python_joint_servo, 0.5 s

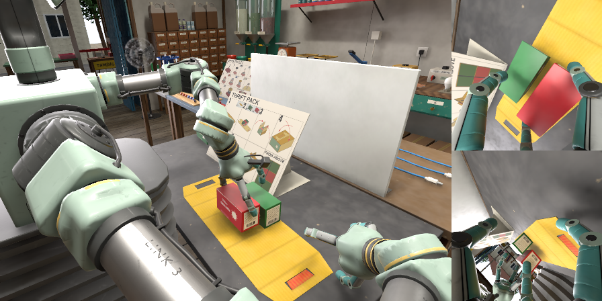R joints 41 74 -54 93 -71 61 -28, 484 -351 76, 32 71 -63, -92 7 -39, 108, tips 0 -62 146, 54 31 146, -53 31 146. L joints 94 -4 -103 109 -146 105 -36, 428 -101 105, 41 0 -91, -45 -87 -20, 123, tips 0 81 147, 39 -23 153, -70 -42 146. Torso joints 364. Base. Camera 71 -599 532, 45 78 -44, 85 -52 -4
right.servo_j([0.720, 1.292, -0.941, 1.620, -1.240, 1.067, -0.480])
right.gripper.move(0.108)
right.move_thumb(0.000, -0.062, 0.146)
right.move_index(0.054, 0.031, 0.146)
right.move_middle(-0.053, 0.031, 0.146)
left.servo_j([1.643, -0.067, -1.792, 1.909, -2.552, 1.828, -0.635])
left.gripper.move(0.123)
left.move_thumb(0.000, 0.081, 0.147)
left.move_index(0.039, -0.023, 0.153)
left.move_middle(-0.070, -0.042, 0.146)
torso.move(0.364)
base.move(0.000, 0.000, 0.000)

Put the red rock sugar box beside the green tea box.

right.move_middle(-0.054, 0.031, 0.146)
left.servo_j([1.623, -0.091, -1.839, 1.844, -2.559, 1.802, -0.675])
left.gripper.move(0.107)
left.move_thumb(0.002, 0.062, 0.152)
left.move_middle(-0.050, -0.018, 0.152)
